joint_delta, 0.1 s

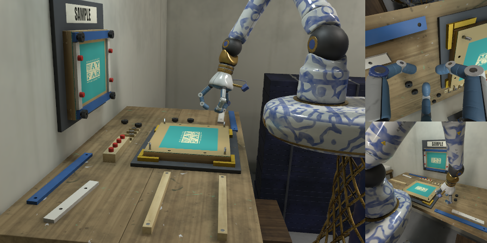R joints 69 39 30 124 2 22 -95, 388 -191 66, 22 25 -94, 62 71 33, 42, tips 0 -29 133, 25 14 132, -25 14 132. Torso joints 574. Base. Camera 360 1117 384, 11 -96 -27, -99 -12 3

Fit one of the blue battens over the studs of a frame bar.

R427468382508516464632501t500500500i501500500m500500500 B500500500
